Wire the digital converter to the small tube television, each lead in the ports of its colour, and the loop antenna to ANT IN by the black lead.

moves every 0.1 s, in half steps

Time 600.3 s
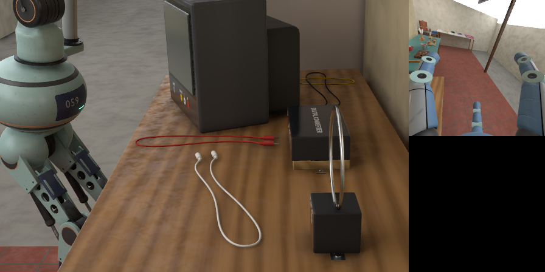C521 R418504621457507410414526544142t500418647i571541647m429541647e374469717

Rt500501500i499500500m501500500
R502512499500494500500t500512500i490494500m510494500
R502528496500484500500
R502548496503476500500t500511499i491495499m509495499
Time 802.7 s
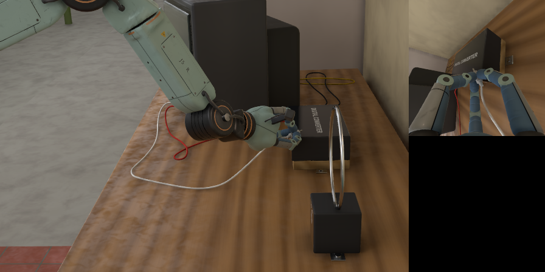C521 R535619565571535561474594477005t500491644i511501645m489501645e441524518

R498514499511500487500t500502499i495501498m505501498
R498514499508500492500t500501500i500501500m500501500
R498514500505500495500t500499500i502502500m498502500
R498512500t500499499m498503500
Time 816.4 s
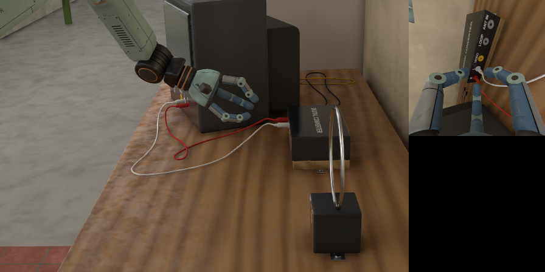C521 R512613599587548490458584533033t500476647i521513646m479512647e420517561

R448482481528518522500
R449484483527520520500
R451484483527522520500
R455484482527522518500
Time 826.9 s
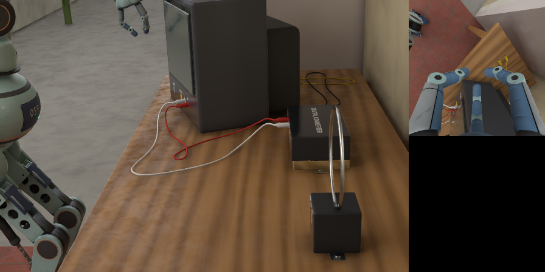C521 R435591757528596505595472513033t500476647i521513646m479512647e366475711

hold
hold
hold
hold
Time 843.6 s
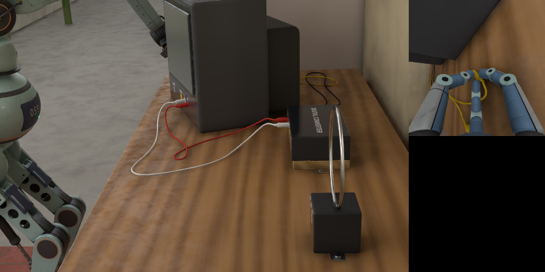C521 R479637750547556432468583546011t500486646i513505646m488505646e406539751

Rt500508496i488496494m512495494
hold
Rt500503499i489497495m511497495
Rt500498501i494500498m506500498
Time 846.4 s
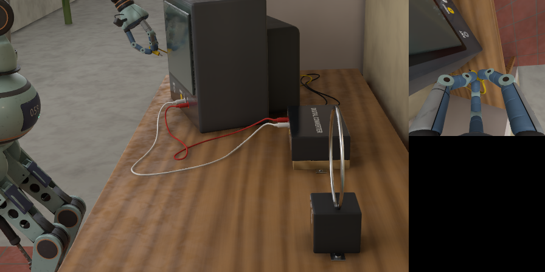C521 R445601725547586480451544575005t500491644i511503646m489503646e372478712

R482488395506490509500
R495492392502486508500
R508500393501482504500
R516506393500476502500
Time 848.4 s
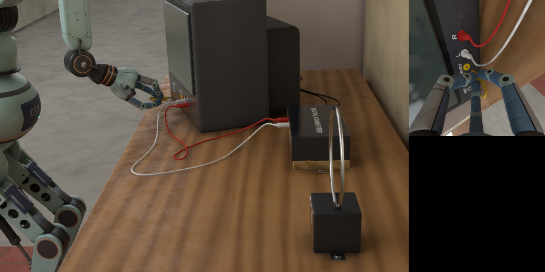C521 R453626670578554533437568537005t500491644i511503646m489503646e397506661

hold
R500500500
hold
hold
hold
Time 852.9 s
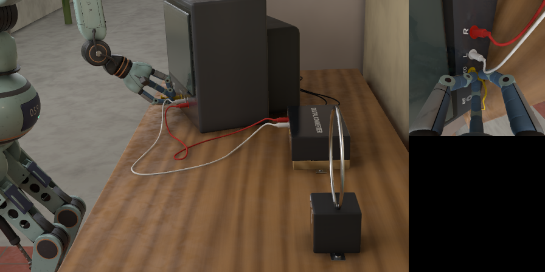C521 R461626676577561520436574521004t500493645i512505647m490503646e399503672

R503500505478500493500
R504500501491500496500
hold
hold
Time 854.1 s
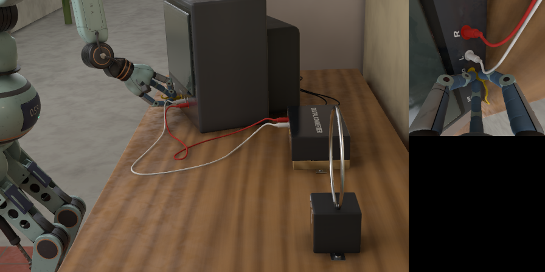C521 R462626675573560532432564536009t500488645i512506646m489505646e399504669

R502500500t500490502i505505500m493506501
Rt500495501i505504501
hold
Ri501501500m499500500
R500500500500498498500t500498500i501501500m499501500
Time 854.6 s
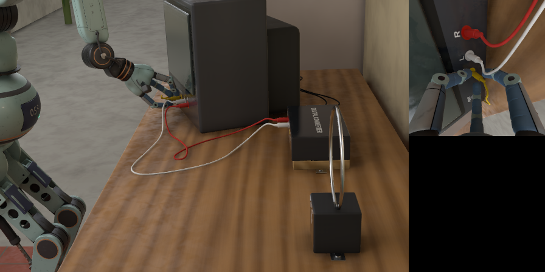C521 R462626675573560532432564536024t500481647i517510647m483510647e399504668

R500502502500498492500
R500504502502496483500
R500508502504494474500
R502508501503492470500
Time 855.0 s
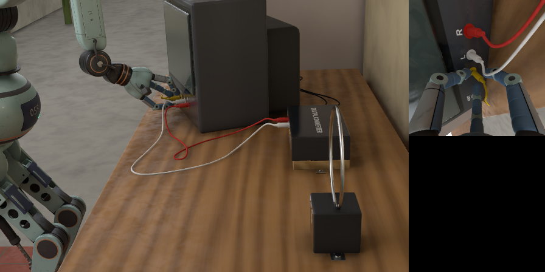C521 R462627676579551535438571535026t500479647i518511647m482511647e402509665

R500508502503492470500
R500508502503492470500
R500508502504494474500
R500506502503496481500
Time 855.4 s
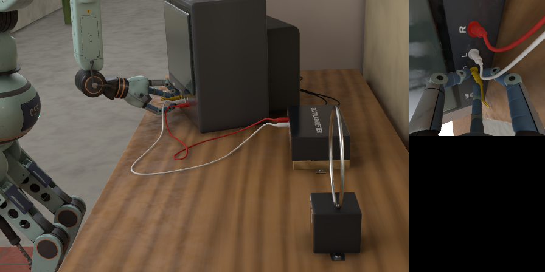C521 R463628676585533541452581533026t500479647i518511647m482511647e406521659

R500504500501498489500
hold
R500500500
hold
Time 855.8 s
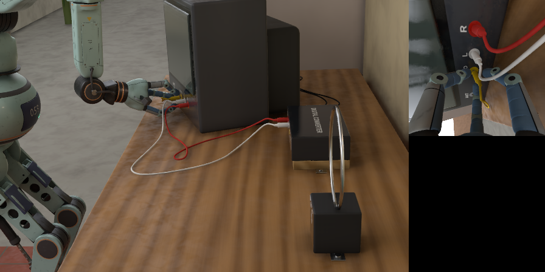C521 R463628676586529542456583533026t500479647i518511647m482511647e407524657

Rt500505500i496497500m505497500
hold
Rt500505500i495497500
Rt500505500i495497500m505497500
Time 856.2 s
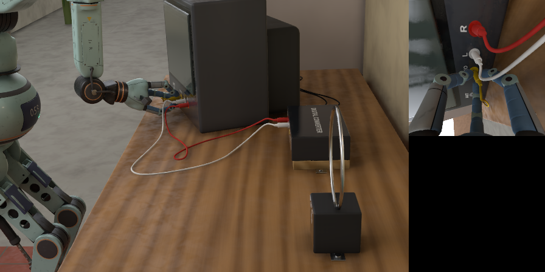C521 R463628676586529542456583533016t500484647i514508647m486508647e407523658

Rt500505500i495497500m505497500
Rt500505500i495497500m505497500
Rt500501500i499500500m505497500
Rt500505497i493496496m507496496
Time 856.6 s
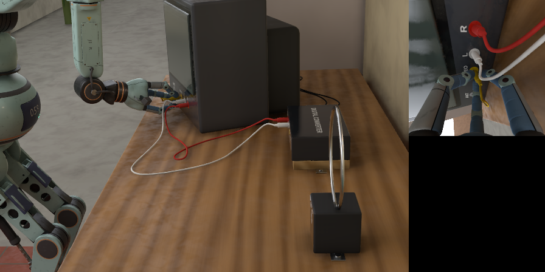C521 R462628676586529542456583533010t500487647i512507648m490506648e406523657

Rt500514493i482490489m517490489
Rt500517491i478487485m521488485
Ri479488486
R504500501
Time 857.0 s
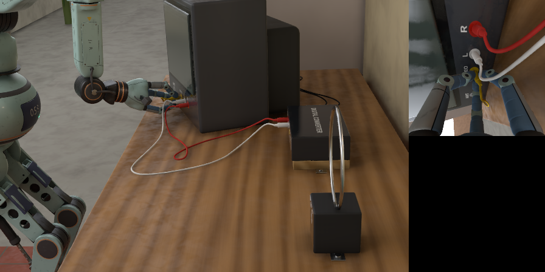C521 R463628676586529542456583533006t500489646i510506647m491505647e407523658

R511498503498500500500
R514498505489500497500t500516491i478487485m521488485
R516500506484500496500t500518490i476486483m523486483
R518502506498498499500t500519489i473484481m525485481
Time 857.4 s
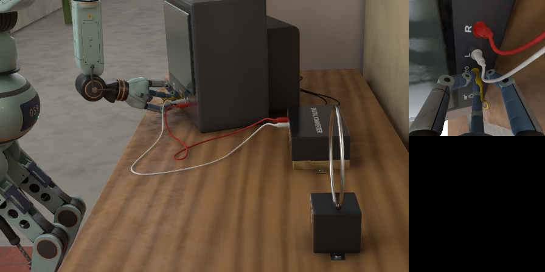C521 R464628677587530540457586528006t500490646i510507647m491506647e407522659

R518500506513498503500t500520488i472483479m526484479
R517502504520500505500
R518502506522500507500
R518502506524500506500
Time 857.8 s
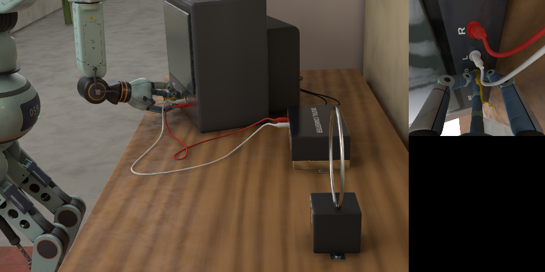C521 R465628677585528544454579540006t500491645i510507647m491506646e407524658

R513502503522500507500
R513502503513500503500
R513502503504500501500
hold
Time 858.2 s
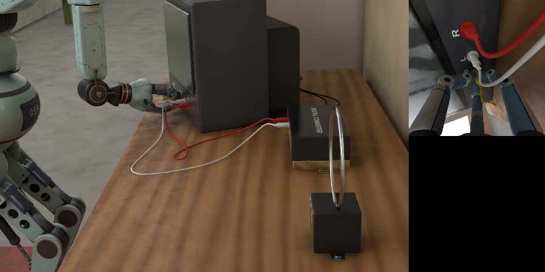C521 R465628677585526546452574546006t500491645i510507647m491506646e407525657

hold
R507502502491500496500
R502502501482500494500
R500500502478500493500
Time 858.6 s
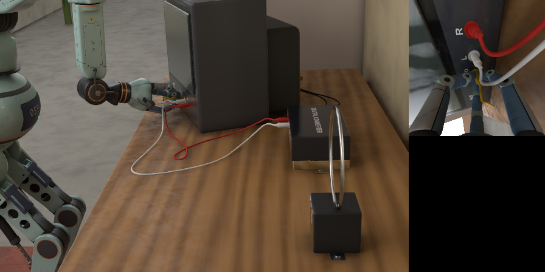C521 R464628677586527544454579540006t500490645i510507647m491506647e407524657

R498500500478500493500i473484480m526485480
Rt500513492i481488486m519489486
R500500500496498499500t500500498i496497495m503498495
Rt500490501i507503500m492504500
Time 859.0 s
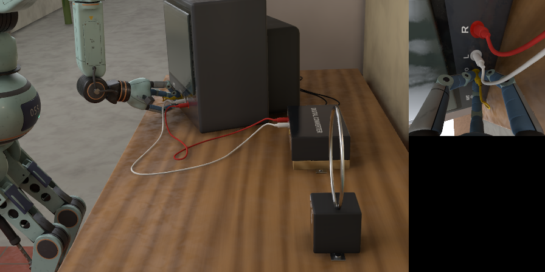C521 R464628677586529542456583533008t500488645i511507646m490506646e407523658

R500500500t500489501i508504500m491505500
Rt500489501i509505501m491506501
Rt500496501i505503501m495503501
Ri501501500m499501500
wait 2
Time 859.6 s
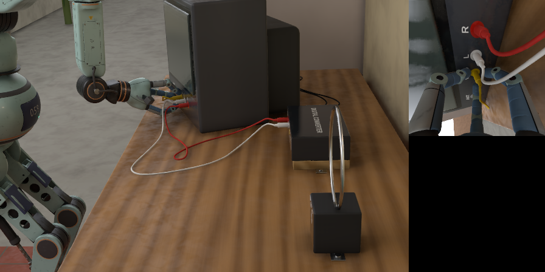C521 R464628677586529542456583533027t500479647i519511647m481511646e407523658

hold
R491498498
R482494494
R474488488
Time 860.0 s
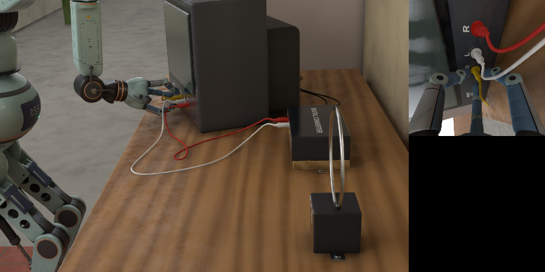C521 R462627676586529542456583533027t500478647i518511646m482511646e406523657

R474478486500502500500t500497499i503502500m497502500
R479450489499504504500
R484426494499508513500
R491438504500518525500t500499500
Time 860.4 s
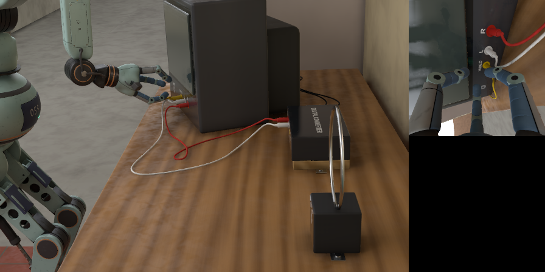C521 R457616673586535537452581535033t500476646i521513647m479512646e399511659

R495464514503526534500
R494484518508530539500
R488492519512532538500
R483496523515534535500
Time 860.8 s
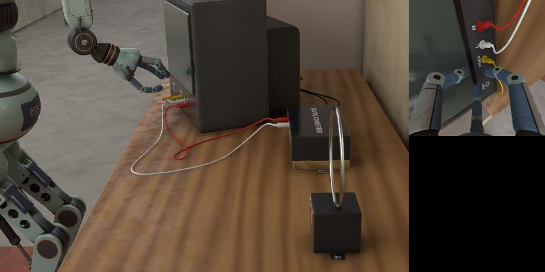C521 R455613677580556522442563552034t500475646i521513647m479513646e391494673

R480496526517534535500
R480498528519532534500
R479496530522534531500
R479496532522534529500
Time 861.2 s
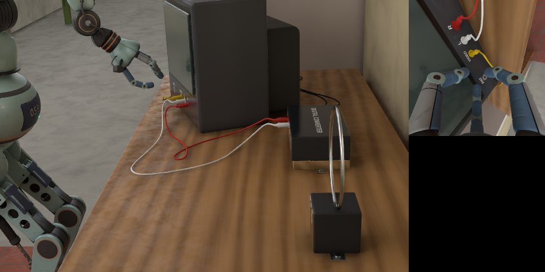C521 R450613683569571513446539575034t500475646i521513647m479513646e384486684

R480496534521534528500
R480494536523538527500
R480492536523538525500
R482490534520540524500
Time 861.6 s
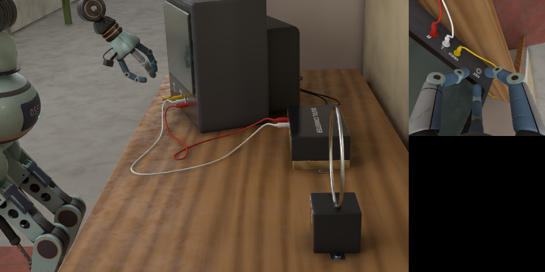C521 R446612690557582508464516592034t500475646i521513647m479513646e378481691

R482488534520540524500
R484486533520542522500
R485486531517544518500
R486486533517546516500
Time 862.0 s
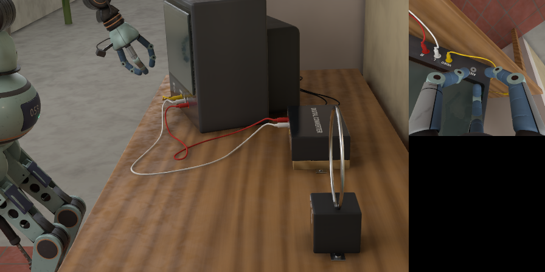C521 R442609697546589503494500600034t500475646i521513647m479513646e372477696

R486484533515546517500
R487482530514546515500
R487482528513548511500
R489482528510550508500
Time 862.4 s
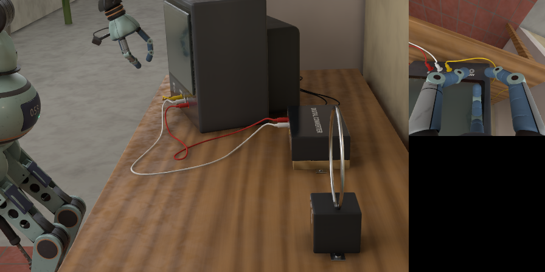C521 R438605703537593497529491595034t500475646i521513647m479513646e367475699

R493480529510550506500
R495478528510550506500
R495480528512550505500
R497480528511550503500
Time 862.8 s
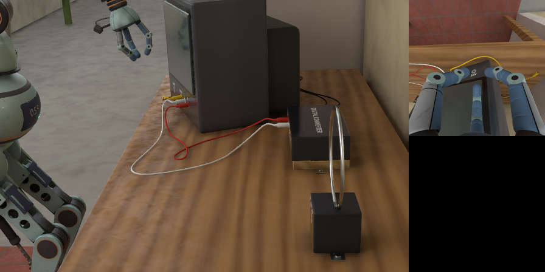C521 R437600709531595492563486577034t500475646i521513647m479513646e364474701

R497482528511550501500
R500482531510550499500
R502484532510550499500
R505488534512550499500
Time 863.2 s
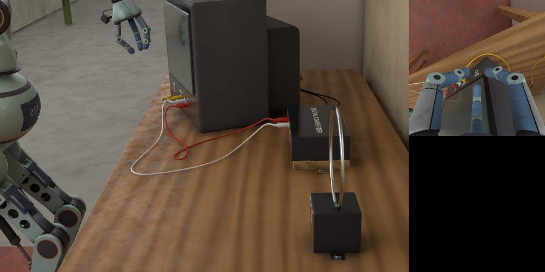C521 R437597715527595488586482547034t500475646i521513647m479513646e363474703

R505492534514548498500
R507494537516548498500
R511498543516548498500
R514504546516548498500
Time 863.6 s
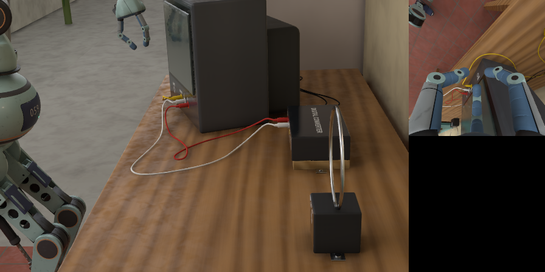C521 R439596724524596489597477511034t500475646i521513647m479513646e365475705

R518506547518548497500
R523510548518546499500
R528514546518546499500
R535516549518548499500
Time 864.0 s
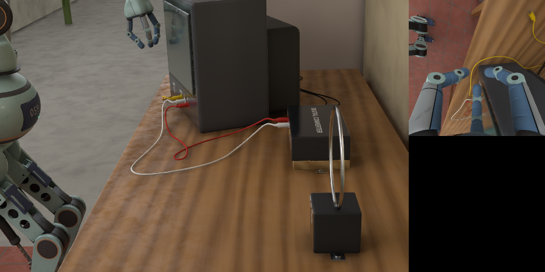C521 R444598734522597494594478473034t500475646i521513647m479513646e372478709

R541518549519548501500
R546518550519546501500
R549520547516546500500
R556522548515548502500
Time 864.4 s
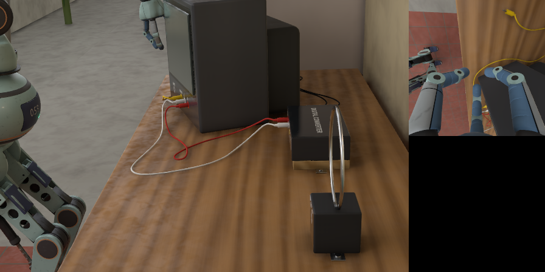C521 R454602745519598499578484440034t500475646i521513647m479513646e382484714

R557524547515548502500
R559524545513548503500
R559524545511548503500
R560524542512550505500
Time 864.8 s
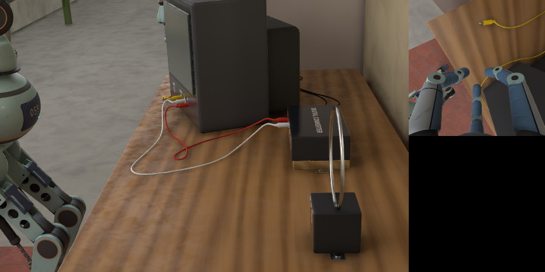C521 R467608756515599501551493414034t500475646i521513647m479513646e393494721

R560524540510548506500
R557526537508548506500
R555526538506550507500
R550524535506550507500
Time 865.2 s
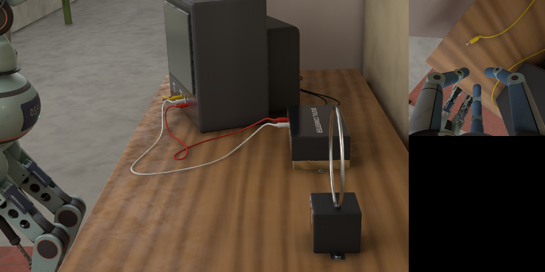C521 R479613764510600502516500401034t500475646i521513647m479513646e403508727

R547524531504548509500
R542524528502548510500
R536522526500548508500
R526516522500544508500
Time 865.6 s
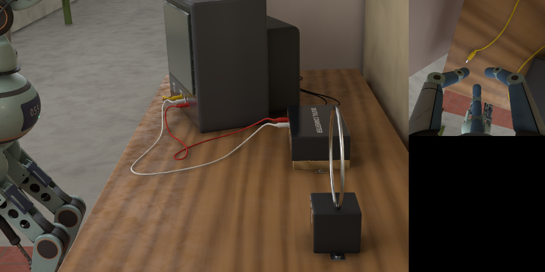C521 R487618770503600500480501402034t500475646i521513647m479513646e411524732

R519512516500534506500
R510508508499520502500
hold
R500500500500500500500
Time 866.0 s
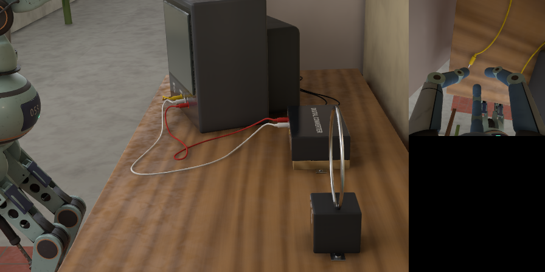C521 R489619771501600500468500405034t500475646i521513647m479513646e414532734

hold
hold
R503524503
R506550507
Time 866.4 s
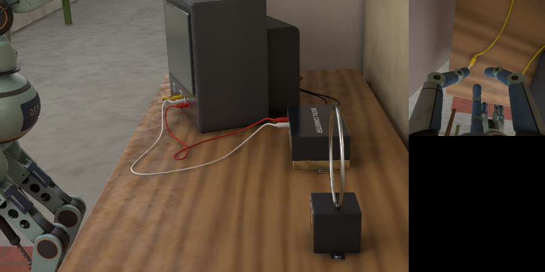C521 R489623772500600500468500405034t500475646i521513647m479513646e414533734

R506564509
R506560509
R503548505
R503536503
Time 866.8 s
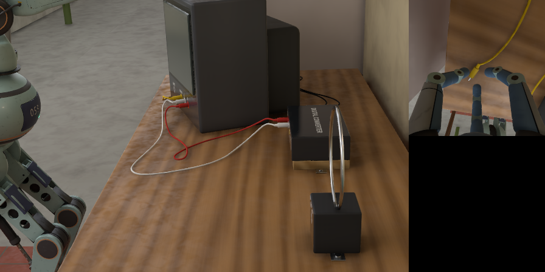C521 R490634773500600500468500405034t500475646i521513647m479513646e416543736

R502528501502500500500
R500524500
R500514498
hold
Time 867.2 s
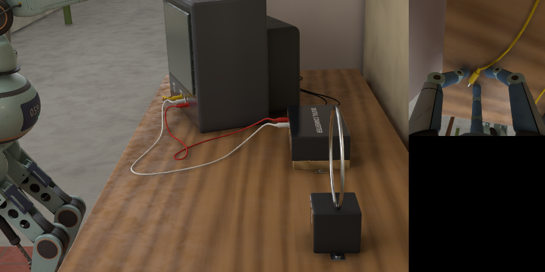C521 R490638773500600500468501405033t500475646i521513646m479512646e417546736

R500504500m500500501
Ri501500501
Rt500503501i498498501m502499501
Rt500503499i497498499m503498499
R500504500t500507498i492495497m508495497
Rt500509497i488493495m512493495
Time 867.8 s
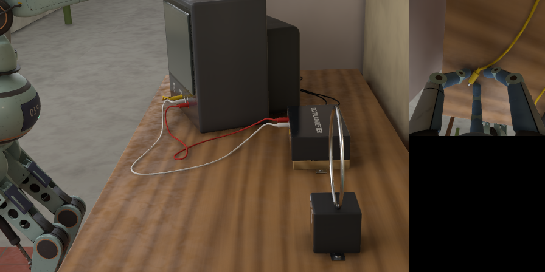C521 R490638773500600500468500405026t500479646i518511646m482511645e417546736

Rt500507497
Rt500505498
R496500501500498500500t500505498i496497498
R479498507500494500500t500502500i500499500m499500501
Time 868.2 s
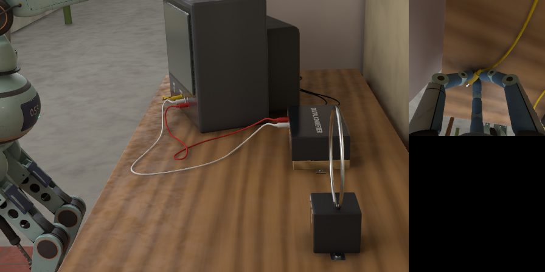C521 R490638773500600500469500405012t500484644i511507643m490506643e417546736

R459498517500490500500i500498500
R445500520500486500500t500502500
R441500521500482500500t500503499m500499500
R448500513500472500500i498497499
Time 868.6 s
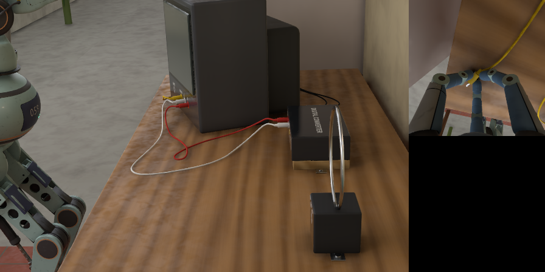C521 R479638777501600500479501402013t500484645i512507644m489507643e413534738

R454500508499462502500t500503499m500498500
R468500498499456502500
R480500493500452500500
R483500490500450500500
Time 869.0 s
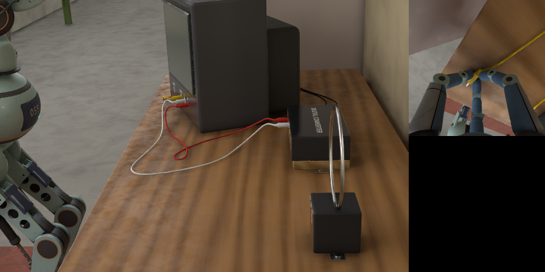C521 R472638777500600500511500401012t500484645i511507644m489506644e410528738

R483502490500450500500t500504498
R486502487500450502500
R488500485500450502500i498496499m501498500
R489500482500450500500t500505498i497495498m502498499
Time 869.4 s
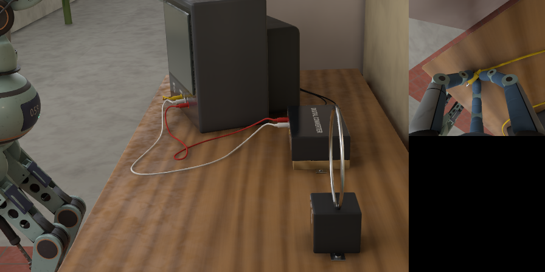C521 R469638774500600500546500411012t500484645i511507644m489506644e409524736

R491500482500450500500t500504499i498496499m501498500
R494500483500450500500i499496499m500499500
R494502483500450500500
R497502482500450500500t500505498i498496499m501498500
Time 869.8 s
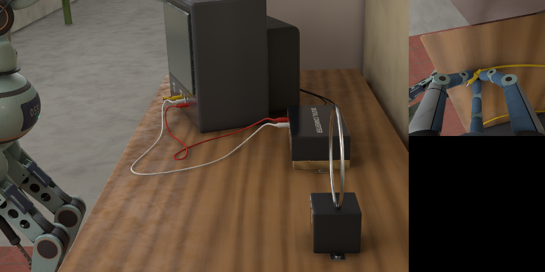C521 R467638771500600500576500435012t500484645i511507644m489506644e409521734

R499502480498450500500
R501502479498450500500t500506498i496495498m502497499
R501502481500450500500t500507497i495494497m503497498
R504502483500452500500t500508497m504496498
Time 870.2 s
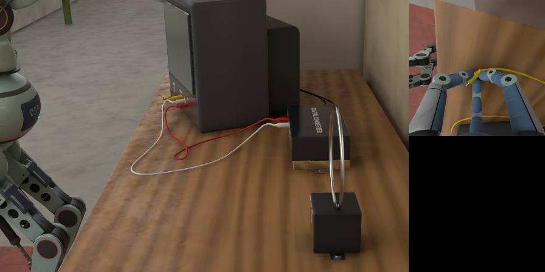C521 R467638767500600500594500467011t500484645i511506644m490506644e409520732

R508502482500450500500
R510502483500450500500m503497498
R510502483500450500500
R513502484500450500500
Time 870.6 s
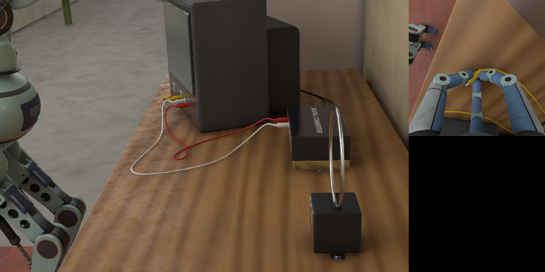C521 R469638763500600500600500504010t500485646i511506644m490505644e410520730

R513502484500450500500
R514502488498450500500t500506497i497495497m500498499
R516502490498450500500t500507497i496494497m501497499
R518502491500450500500t500508496m502497498
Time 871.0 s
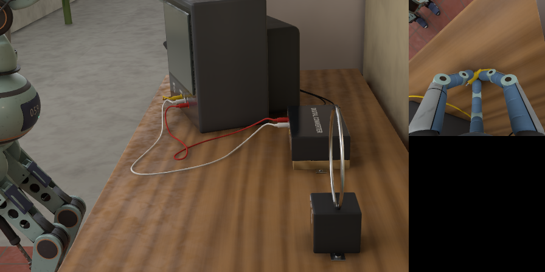C521 R472638760500600500592500540010t500485646i511506644m490506644e411521729

R519502493500450500500i496493497
R519502495500450500500
R520502497500450500500
R520502499500450500500t500506497i497494497m500498499
